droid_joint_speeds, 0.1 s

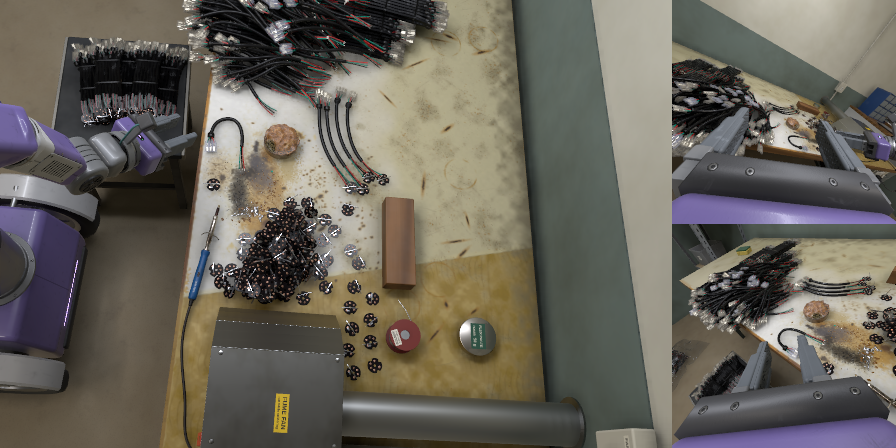R joints -31 54 -7 120 163 42 -5, 477 149 137, 58 64 -50, 72 -69 -5, 38. L joints 69 28 -4 127 92 82 23, 345 435 210, 97 -23 -7, -20 -94 28, 94. Torso joints 204. Camera 635 -414 1156, 13 37 -92, 99 4 15

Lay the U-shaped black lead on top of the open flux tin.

[-1.56, 0.74, -1.45, -0.32, 0.06, 0.06, 1.71, 0.70, -0.01, -0.02, 0.00, 0.02, 0.01, -0.01, 0.00, 0.00, -0.003]
